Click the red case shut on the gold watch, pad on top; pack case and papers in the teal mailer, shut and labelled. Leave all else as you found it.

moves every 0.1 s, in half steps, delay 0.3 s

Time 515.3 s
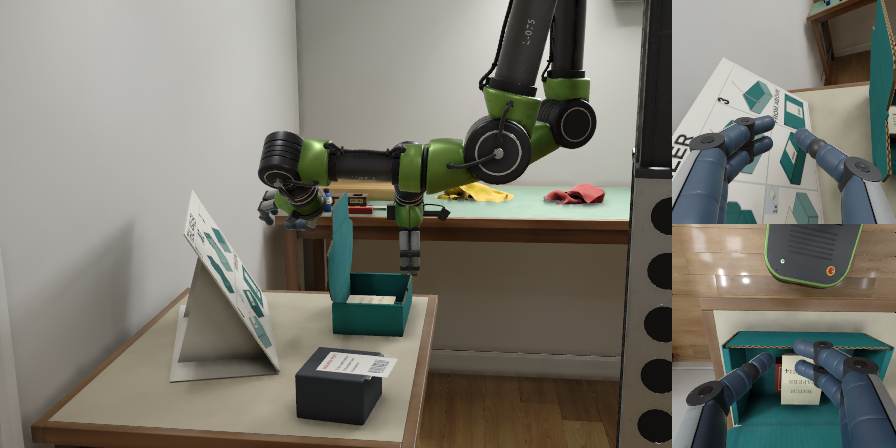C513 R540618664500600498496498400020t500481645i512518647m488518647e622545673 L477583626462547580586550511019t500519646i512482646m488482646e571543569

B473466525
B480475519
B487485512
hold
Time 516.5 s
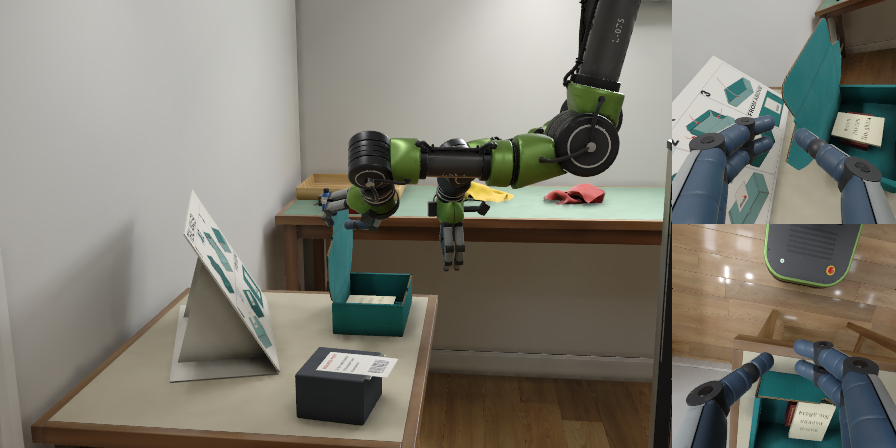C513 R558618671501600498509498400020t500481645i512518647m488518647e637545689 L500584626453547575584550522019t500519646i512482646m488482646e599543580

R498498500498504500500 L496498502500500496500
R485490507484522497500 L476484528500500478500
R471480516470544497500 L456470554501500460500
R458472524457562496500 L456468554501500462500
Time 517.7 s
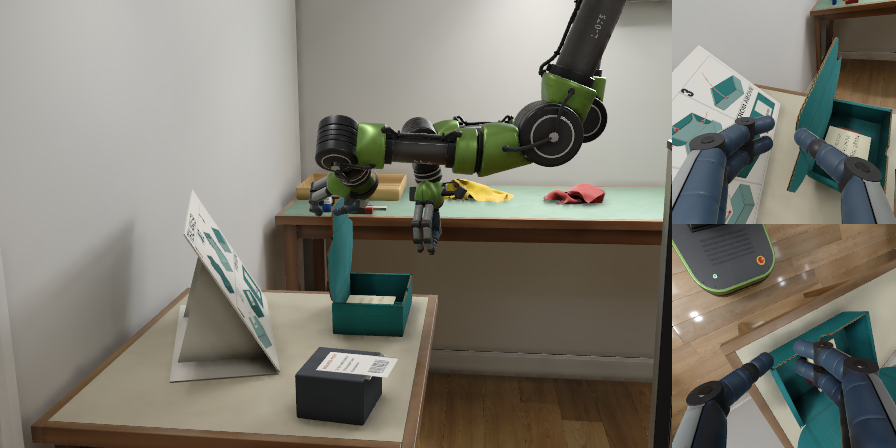C513 R545609677489590457448458426020t500481645i512518647m488518647e628545689 L495580634463556574592532522019t500519646i512482646m488482646e585540582

R432446524453572494500
R428442524453572492500
R424436525453572490500 L504498500
R418434523451570486500
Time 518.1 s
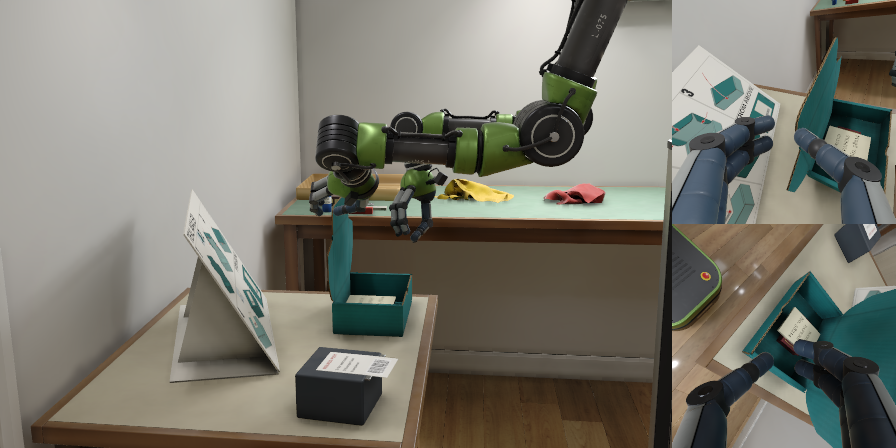C513 R536603681473578444426446460020t500481645i512518647m488518647e623544691 L494580634463556574592532522019t500519646i512482646m488482646e585540582

R409428520450568482500
R401426516450566476500
R401426510452562474500
R428444506466544479500
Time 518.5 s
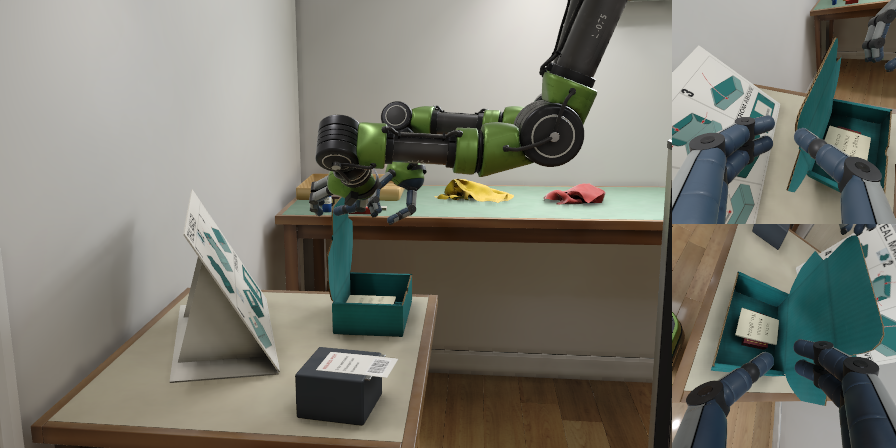C513 R522593685452565441416446509020t500481645i512518647m488518647e617543694 L495580634463556574592532522019t500519646i512482646m488482646e585540582

R462468503
hold
hold
L504498500
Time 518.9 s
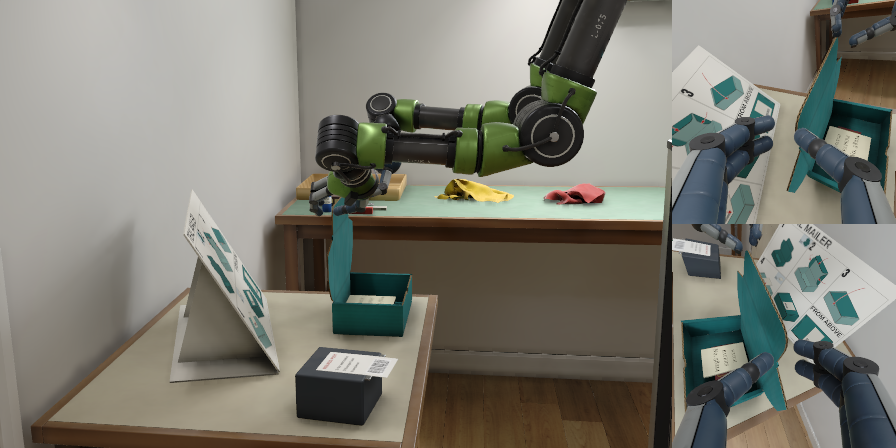C513 R505581687440557444421467551020t500481645i512518647m488518647e607540699 L494580634463556574592532522019t500519646i512482646m488482646e585540582

hold
R501502494498500502500 L502502504
R501508488 L505508512
R502516478 L508516521
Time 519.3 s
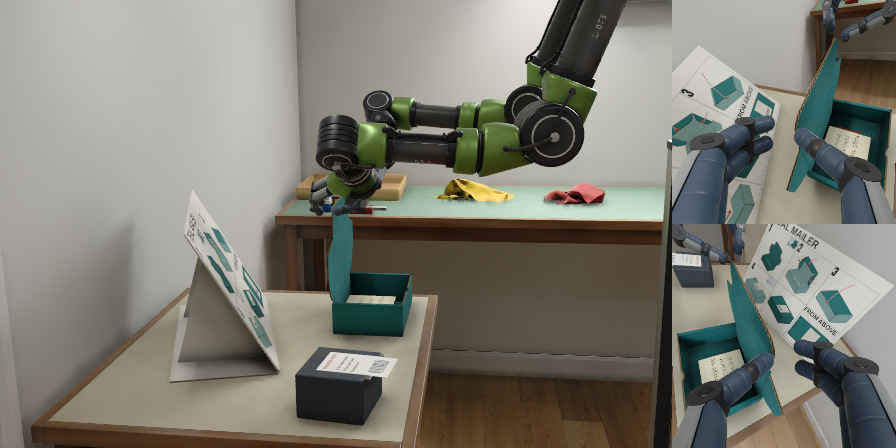C513 R505580687439556444422468553020t500481645i512518647m488518647e606540699 L495580634463556574592532522019t500519646i512482646m488482646e585540582

R499524470 L511524531
R497528464 L511528535
R497528464 L509528533
R497522470t500505500i500495500m500495500 L508524527t500495500i500504500m500504500
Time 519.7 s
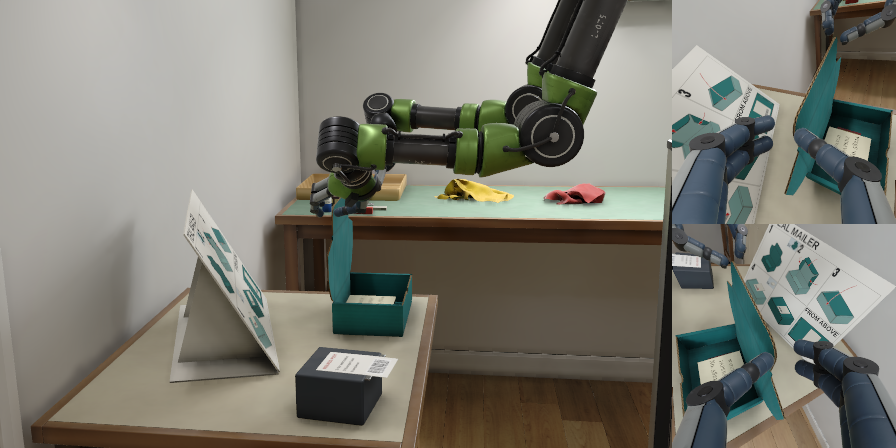C513 R504582685439555444422468554020t500481645i512518647m488518647e607540698 L495582636463556574592532522019t500519646i512482646m488482646e586540583

hold
Rt500505500i500495500m500495500 Lt500495500i500505500m500504500
Rt500505500i500495500m500495500 Lt500495500i500505500m500505500
Rt500505500i500495500m500495500 Lt500495500i500505500
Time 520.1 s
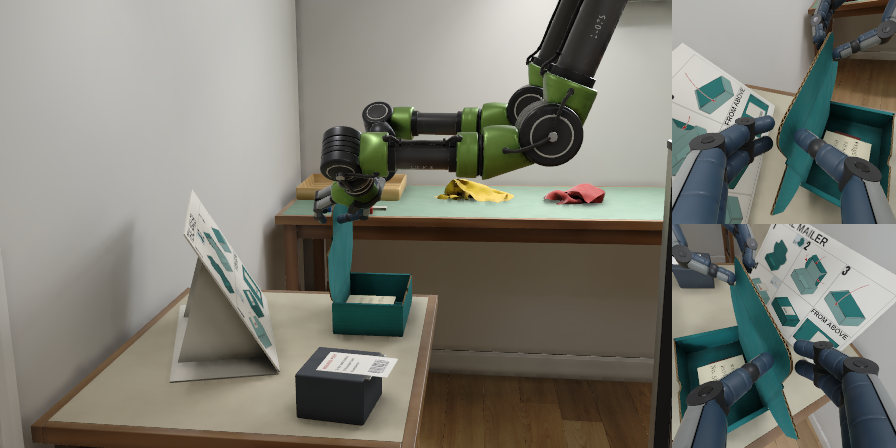C513 R504586680439555444422468554018t500482645i512517647m488517647e607540697 L496586641463556574592532522018t500518646i512483646m488483646e586540584

Rt500505500i500495500m500495500 L502498500t500495500i500505500m500505500
Rt500505500i500495500m500494500 Lt500495500i500505500m500505500
Rt500501499i500499499m500498499 Lt500500499i500505500m500505500
Rt500511494i500491495m500491495 Lt500498499i500501500m500501500
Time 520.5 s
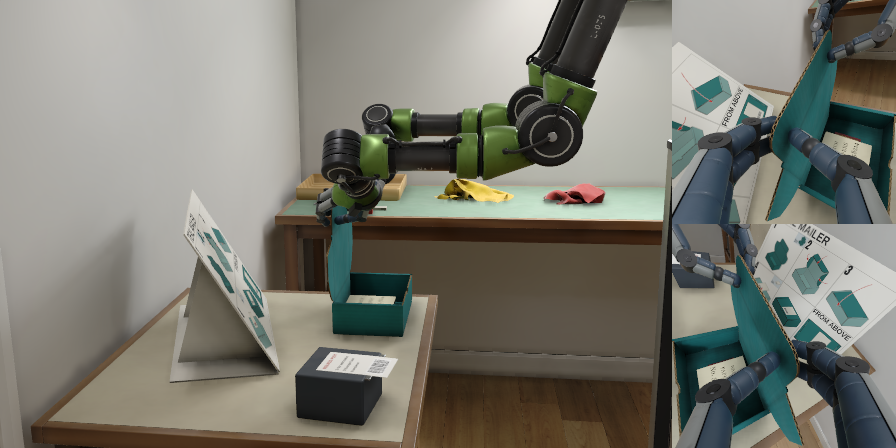C513 R503586679439555444422468554005t500488645i512511647m488511647e607540697 L496587642463556574592532522006t500512646i512489647m488488646e586540584

Rt500521488i500483491m500483491 Lt500487494i500509496m500508496
Rt500528482i500478488m500477487 Lt500476487i500516491m500515492
R502498500t500526484m500478488 Lt500470481i500522487m500522488
R502500500 L502500498t500472483i500522488
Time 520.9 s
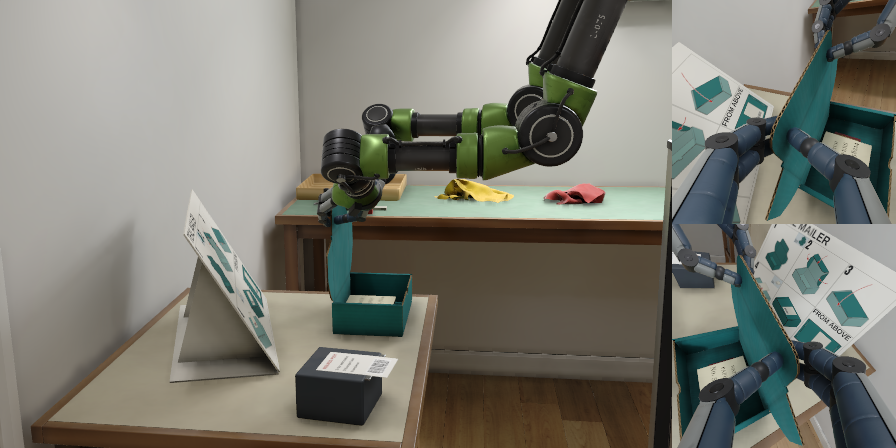C513 R503586679439555444422468554000t500491645i512509646m488508646e607540697 L496586642463556574592532522002t500511646i512491647m488491647e586540584

R504504500t500524485 L504504498t500474484m500522488
R508506499501500506500 L506506498500502504500
R512508499503496514500 L512506495503504512500
R518510498506492526500 L518508494504508524500
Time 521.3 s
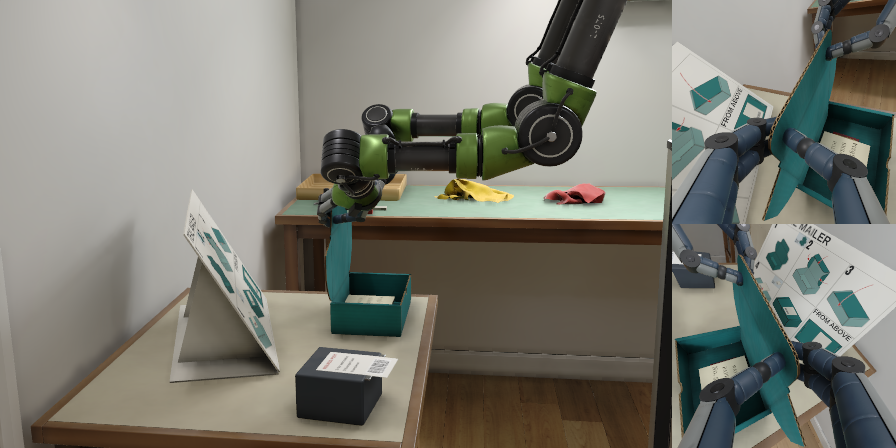C513 R503587679439555444422468553000t500493643i512508645m488508646e607540697 L496587642463556575592532521000t500507644i512493646m488492646e586540584

R520512498509488535500 L520510494505512538500
R522514498512486545500 L522514494504516548500
R524516498517482553500 L523516492503518558500
R524518498521480560500 L523518492501520564500
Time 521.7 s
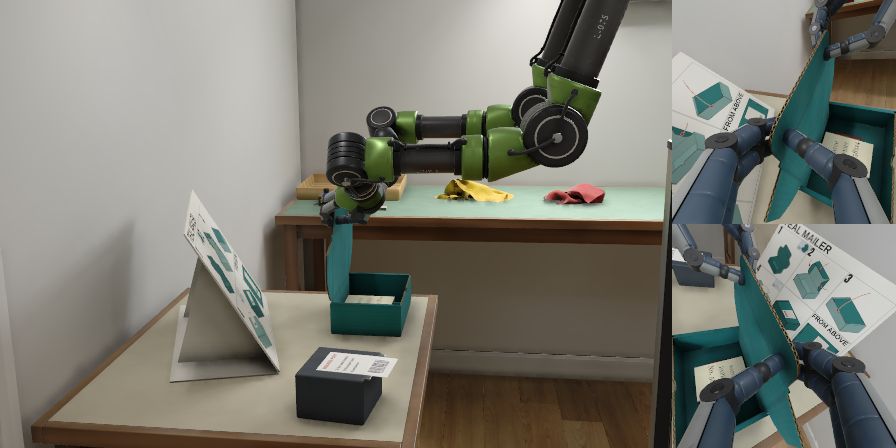C513 R505587679436550443424460550000t500494643i512508645m488508646e609541696 L498587642461551577590539519000t500507644i512493646m488492646e588540584

R524522498525480564500t500522487i500478489 L524522494500520568500
R522524498530482566500 L522524494496518571500t500475485i500524487
R518526498532484566500 L518526494494516573500
R516528499534486565500 L516528495490514573500
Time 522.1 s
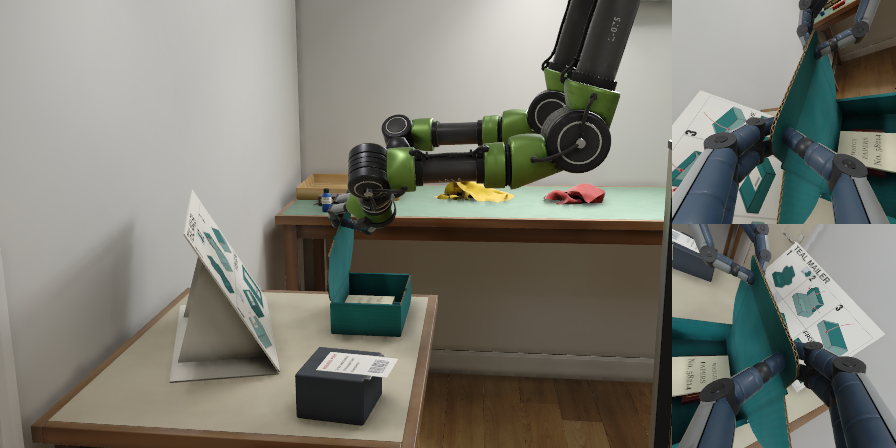C513 R509588678428533439438430536000t500494643i512509646m488507645e619543694 L502588641455533583571569511000t500506644i512492646m488493645e598543582

R514530499536488565500 L514528495488512573500
R512530499538492565500 L514530495488510573500
R510530499538496565500 L512530497488506573500
R508532499540498565500 L508532497486502575500
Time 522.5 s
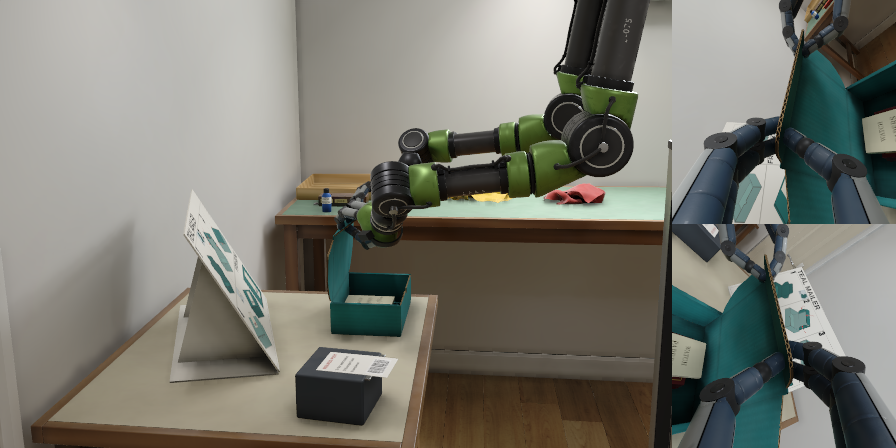C513 R511592678424516437466407517000t500494643i512507645m488507645e627545691 L504592640452517586538592503000t500506644i512493646m488493645e606545581

R506532499540502565500 L506532499486498575500
R502530500537504561500 L504530500486496571500
R500528500535508557500 L502528500488494567500i500521489
R498522500528508544500t500513494i500489496m500489496 L500522500490494551500t500486493i500511495m500510495
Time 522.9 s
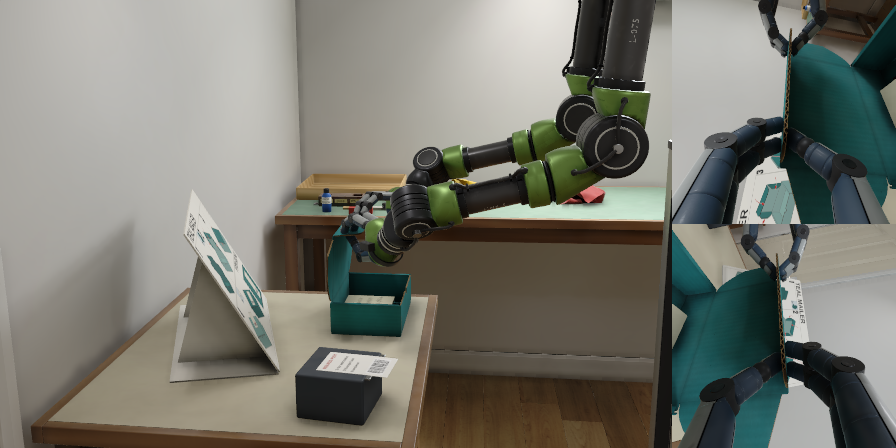C513 R512595677423502436498400498000t500493643i512507645m488507645e631545690 L505595640451503587502600498000t500507644i512493645m488493645e611545581

R500512500516506523500t500501500i500499500m500500501 L502514500492494527500t500499500i500501500m500500501
R502502500502502502500t500499499i500501500m500502500 L504502500496498502500t500501499i500499500m500498500
R504492498493498483500t500498499i500503500m500503500 L506492499500502482500t500502499i500497500m500497500
R506486499486496471500t500497499i500504500m500503499 L508486497505504467500t500503499i500497500m500497500
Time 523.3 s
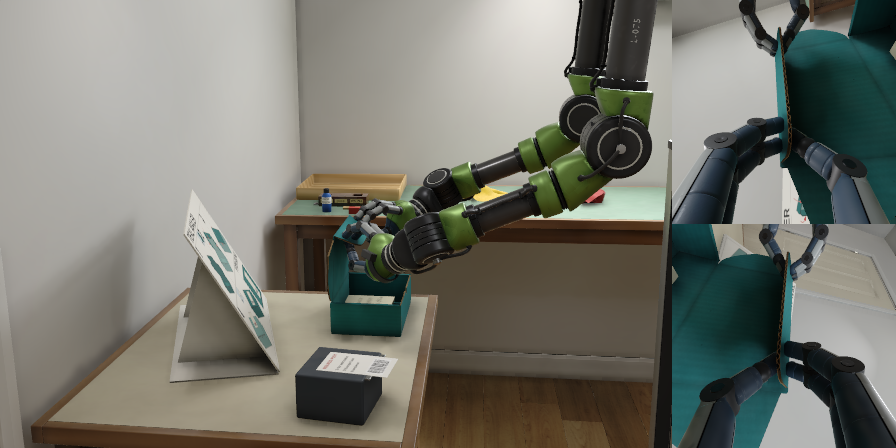C513 R511598678422490438528406481000t500492644i512507645m488507645e632545690 L504598640450490586468594492000t500508645i512493645m488493645e612545581

R510484503481496463500t500493500i500507500m500507500 L507484493506504457500t500508500i500493500m500492500
R519480512476498458500t500492501i500507500m500508500 L512480481506502451500t500508501i500492500m500492501
R530476526474498452500i500507500m500506501 L519474466508500447500i500492500m500494501
R537472537472500450500t500496501 L522470452509498443500t500503501i500494500
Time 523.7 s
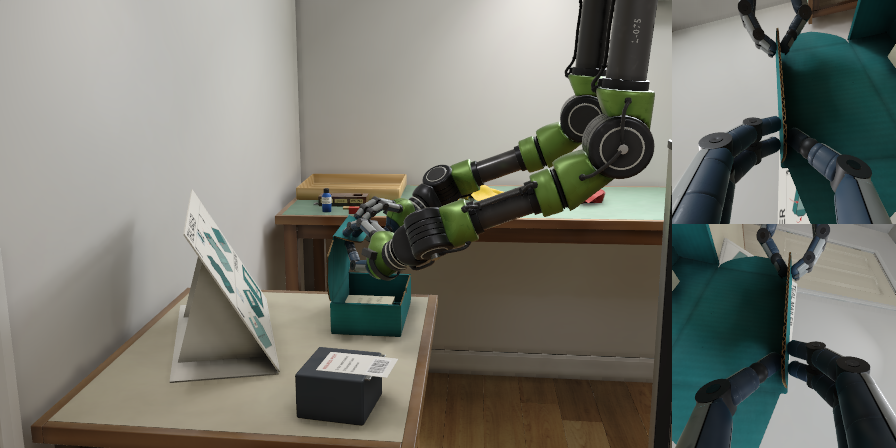C513 R512597677422494437520403485005t500489644i512512646m488511645e633545689 L505597640450494586477597493005t500511644i512488646m488490645e613545580

R540470545471502446500t500498501i500503501 L521470444509498441500i500498500
R526478552469508442500i500501501 L507478441509494435500t500501500i500501500
R505490562466514435500i500499500 L483492441508488427500t500501500i500503500m500499500
R484504570466520427500i500497500 L461504441507480419500
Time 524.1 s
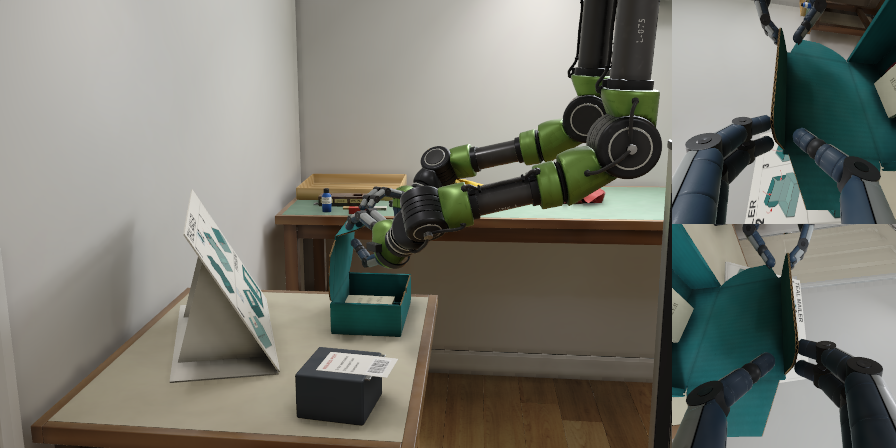C513 R516594682422505437493400500020t500482645i512521646m488517646e635545689 L508593635450506586507600497020t500518645i512479646m488483646e616545580

R470514571465522423500 L447514444505476415500
R465522565465522421500 L444522451505476413500
R465530555465524421500 L446530460505476413500
R463538541465524421500 L452538474505476413500
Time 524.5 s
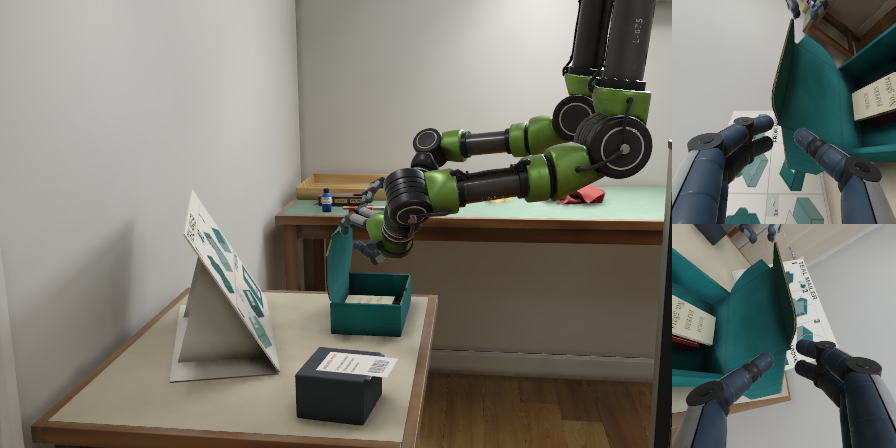C513 R516593693423526442454414524020t500481645i512519647m488518646e627545693 L504593624449526582552585505020t500519645i512482646m488482646e607545580

R460550525465524419500 L455550490505476413500
R467546513472520432500 L464546499502480428500
R480530506482512457500 L478530502500488454500
hold
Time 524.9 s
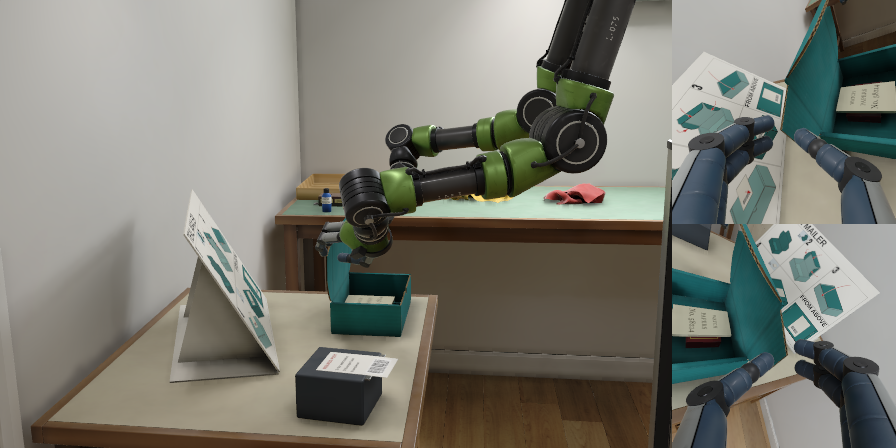C513 R511599701430545444430444544020t500481645i512518647m488518646e614542700 L496599619455545577582555515020t500519646i512482646m488482646e593542578

hold
L506498499
R504496498500500500500
hold
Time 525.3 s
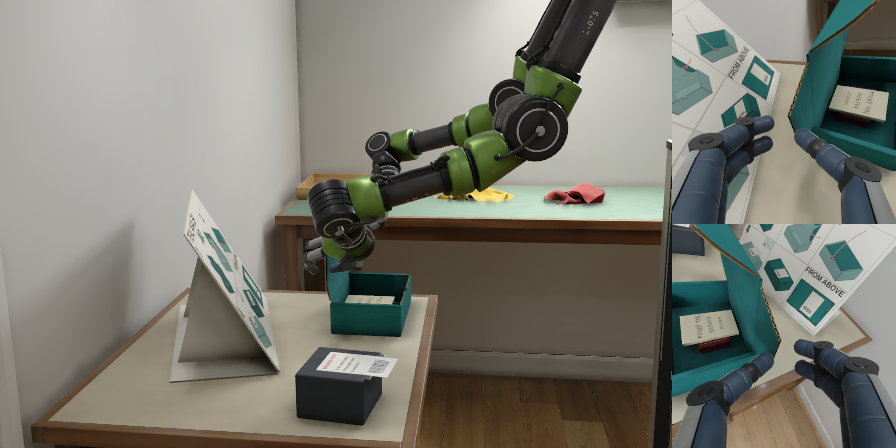C513 R507605702438555444422468554020t500481645i512518647m488518646e601536706 L492605619463556574592532522020t500519646i512482646m488482646e577536578

hold
hold
hold
R502498500 L502498500
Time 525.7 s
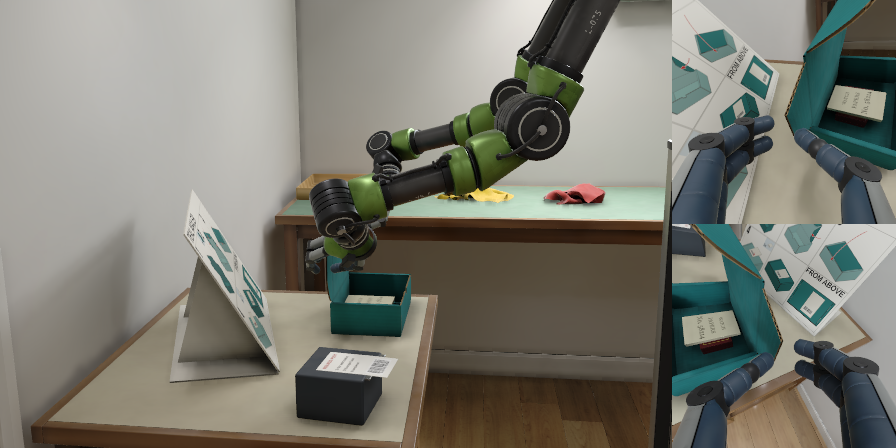C513 R508604702438555444422468554020t500481645i512518647m488518646e600536707 L492604619463556574592532521020t500519646i512482646m488482646e577536578

L502498500
hold
hold
R498506494 L501504508
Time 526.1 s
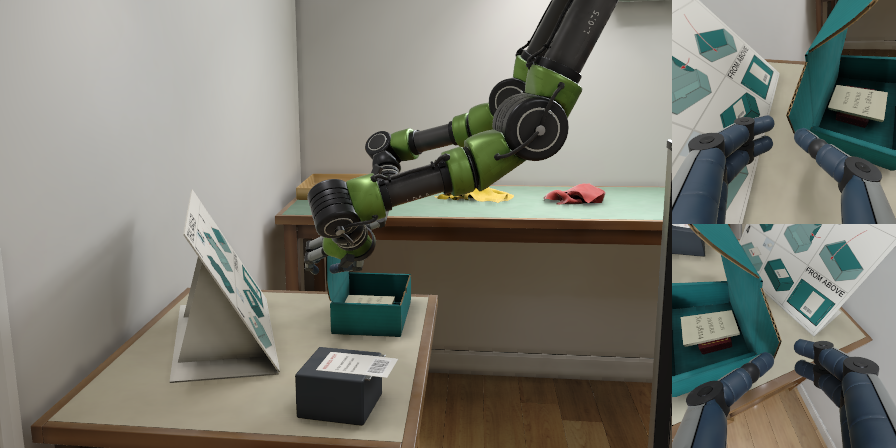C513 R507604702438555444422468554020t500481645i512518647m488518646e600536707 L492605619463556574592532521020t500519646i512482646m488482646e577536578

R495512486502500500500 L501510516502498500500
R494520476 L502520526
R495526468 L507526532
R497528466 L507526534
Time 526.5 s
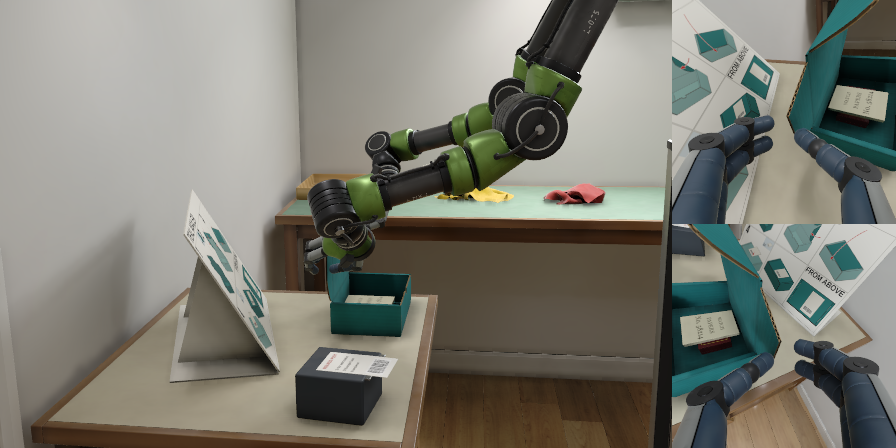C513 R507605702438555444422468554020t500481645i512518647m488518646e600536707 L492605620463556574592532521020t500519646i512482646m488482646e577536578

R497524468 L509524531
R498516478 L506516522
hold
hold
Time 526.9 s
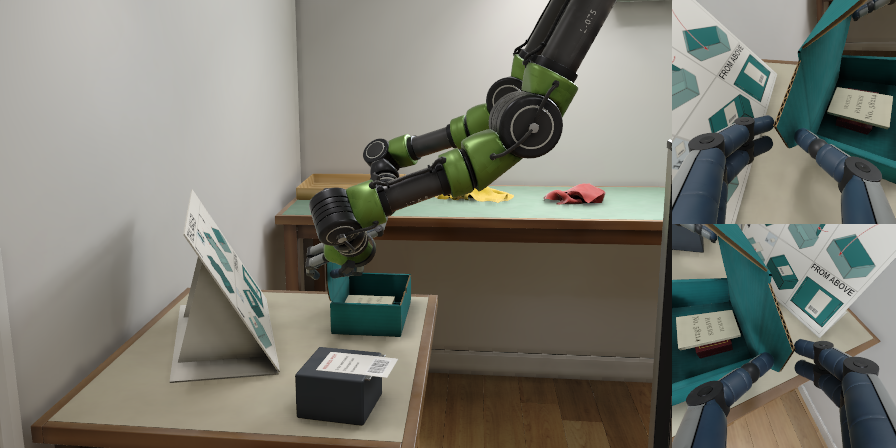C513 R506609697438556444422467554020t500481645i512518647m488518646e598535706 L492609625463555575592532522020t500519646i512482646m488482646e575536579

Rt500504500i500495500m500497500 Lt500496500i500503500m500504500
Rt500505500m500496500 Lt500495500i500504500
Ri500494500m500496500 Lt500495500i500504500m500504500
Rt500505500i500494500m500496500 Lt500495500i500504500m500505500
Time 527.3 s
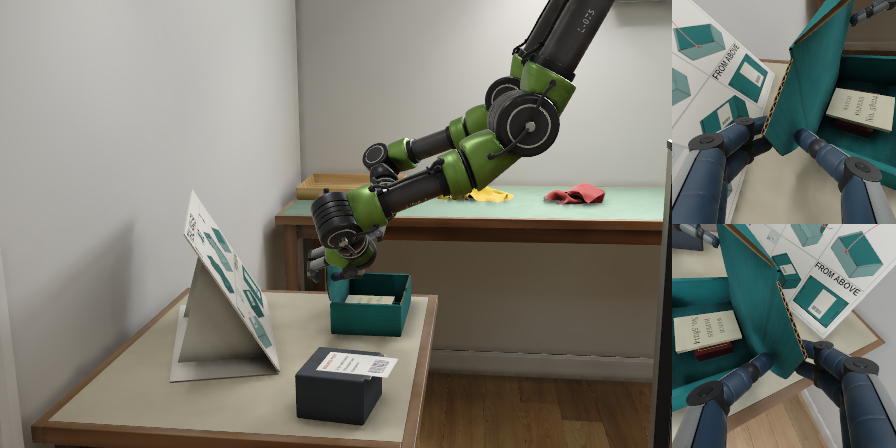C513 R505611695438556444422467554018t500482645i512518647m488517646e597535705 L493611627463555575592532522019t500518646i512482646m488482646e575535580

Rt500505500i500494500m500496500 Lt500495500i500504500
Rt500505500i500494500m500496500 Lt500495500i500504500m500505500
Rt500505500i500494500m500496500 Lt500499500i500504500m500505500
Rt500500499i500499499m500496500 Li500504500m500505500
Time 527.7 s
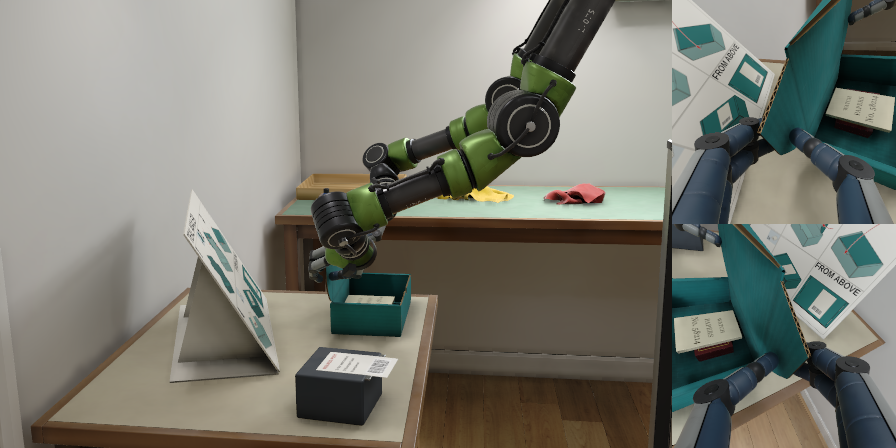C513 R505611695438556444422467554007t500488646i512511647m488512646e597535705 L493611627463555574592532522008t500513646i512487646m488488646e575535580

Rt500499499m500495500 Li500505500m500501500
Rt500506498i500494498m500497499 Li500505500m500499500
Rt500516493i500487495m500492496 Lt500498499i500501500m500501499
Rt500525487i500480491m500485492 Lt500488495i500506497m500509497
Rt500526485i500478489m500482490 Lt500479490i500514493m500516493
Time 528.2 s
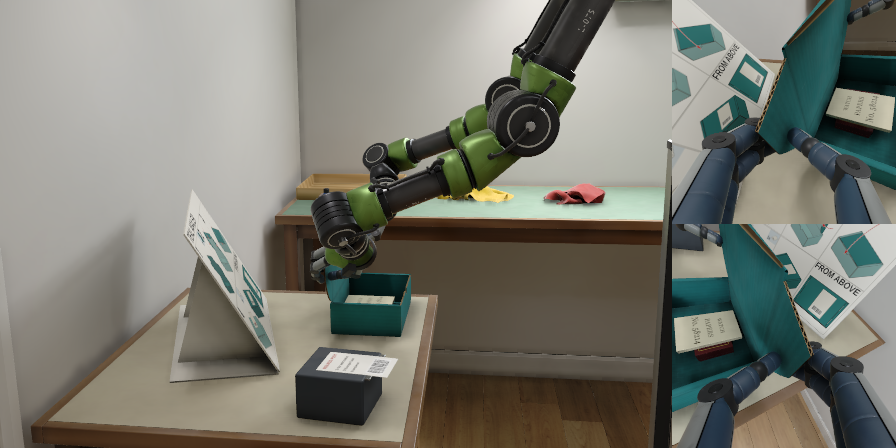C513 R505611695438556444422467554003t500488645i512509647m488508647e597535705 L493611627463555574592532522004t500512646i512492647m488491647e575535580

R502496500500500500500t500524486 Lt500474485i500519489m500521489
R504498500500502498500 L504498498500498500500t500477486m500520490
R510498497500516496500 L510496499500486496500t500477487i500519490
R518498494497530492500 L518496498499470492500m500520490
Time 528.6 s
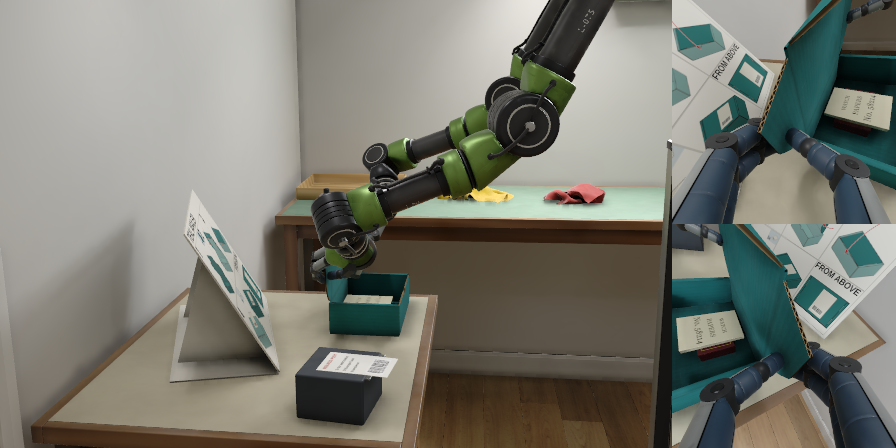C513 R505611695439556444422468553000t500492644i512507647m488507646e597535705 L493611627463555575592532522000t500509645i512493646m488493646e575535580

R525496492495542488500 L526496500499458488500t500478488
R527496490495548488500 L530496501501452486500
R527496486493550489500 L528496504503450486500
R523498484491550489500 L527498506505450488500
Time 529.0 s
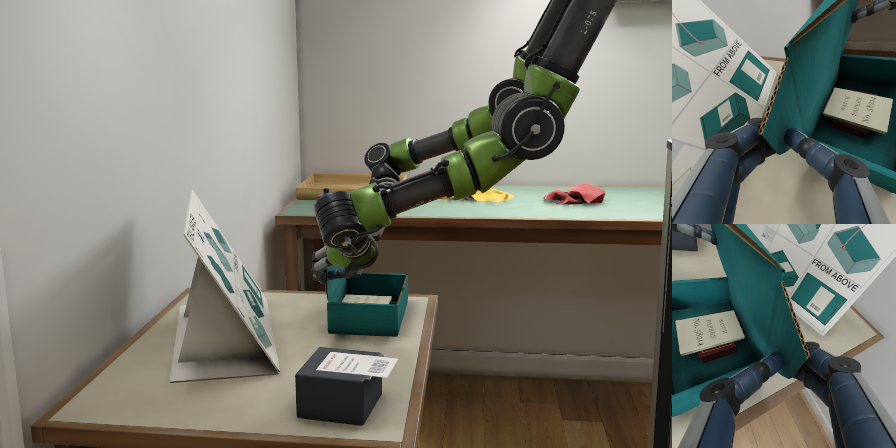C513 R506611694436557448425470559000t500492644i512507647m488507646e601537703 L493611627460557572591530528000t500508644i512493646m488493646e579537580

R519498482491548489500t500523487m500480490 L525498510507450487500m500522489
R516500481489548491500 L523498512507452487500
R516498477489548493500 L523498514509452487500
R516498475487550493500 L523498516509452489500
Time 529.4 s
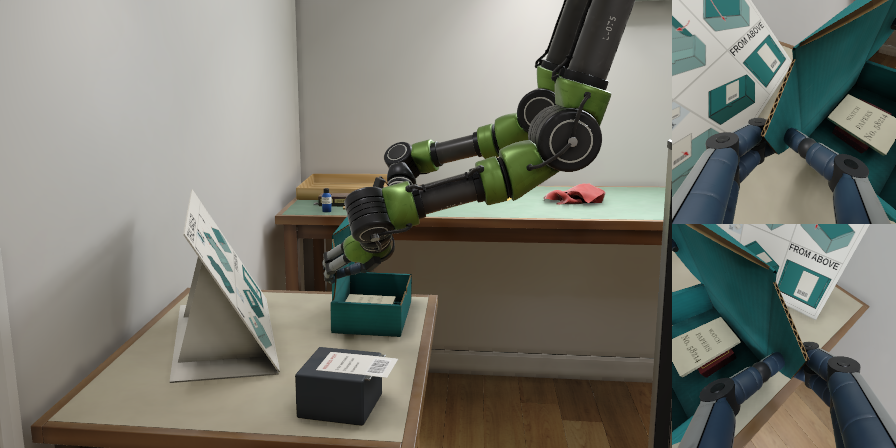C513 R510611693428561467444478580000t500493644i512506646m488509646e617543696 L498611627445561557581522555000t500508644i512494646m488492647e597543581

R516498473488548495500 L524498518511452491500
R514498473486548495500 L522498520511452491500
R510498473486548497500 L518498523513452491500
R508498473486548497500 L516498523513452493500
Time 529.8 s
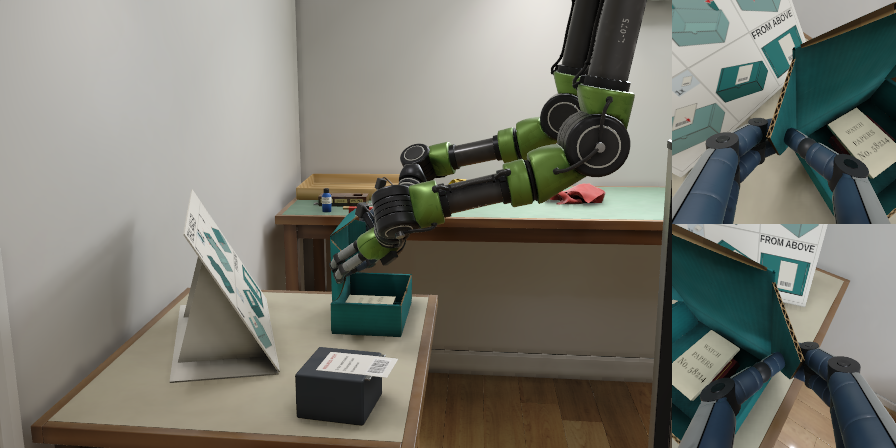C513 R512611690424563484468485594000t500493644i512506646m488508646e628545691 L501611629435563543564514576000t500508644i512494646m488493646e608545581

R504500472486548499500 L514498525514452495500
R504500472486548501500 L514498525514452497500
R508502473489544511500 L514502523512456505500
R512506475494536519500 L518504519513464515500
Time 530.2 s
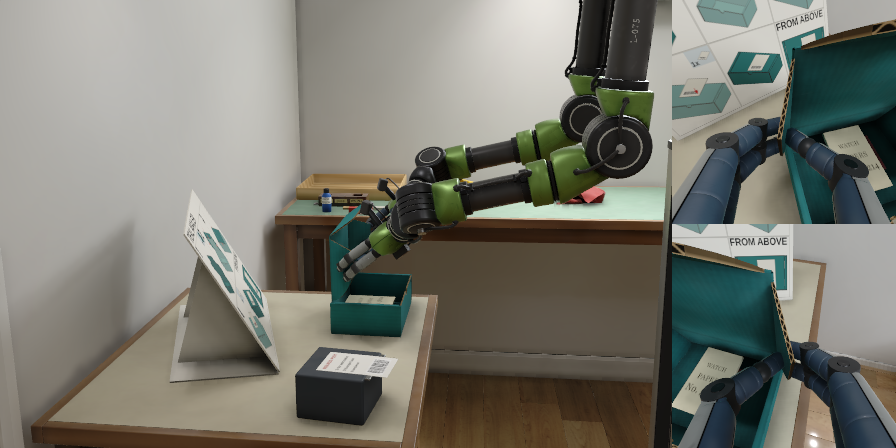C513 R513611687423564498491492599000t500493644i512506646m488508646e634545689 L503611631429564530544507589000t500508644i512494645m488494646e614545581

R518512478499526530500 L523510514512474527500
R525516482503518536500 L529516508511482535500
R527522490505510538500 L530520501507490538500
R528524494507504538500 L530524497505494538500m500518491
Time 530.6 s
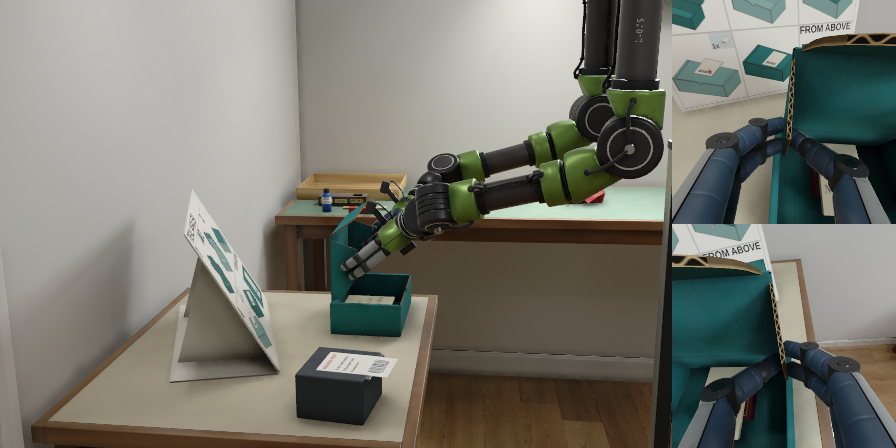C513 R514611683422560515519500598000t500492644i512506646m488507645e642545688 L505611635422560515518499598000t500509645i512494645m488495646e620545578

R526526496507500538500 L526524496505498538500
R526526498509498539500 L524526494505502540500
R522528500512496541500 L521526492504504542500
R520528502513494541500 L517526491502506542500
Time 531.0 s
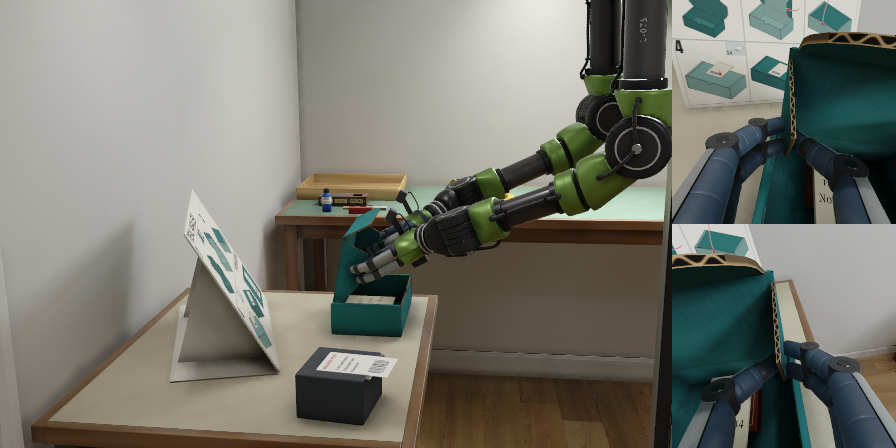C513 R517614681413545521524502597000t500492645i512506646m488506645e644545689 L509613635412545512512497599000t500509645i512494645m488495645e622545577

R518526504513492539500 L515526491502508542500
R514524505513492535500 L511524491499510538500
R512520503512492529500 L509518493499508532500
R508512503 L506510496
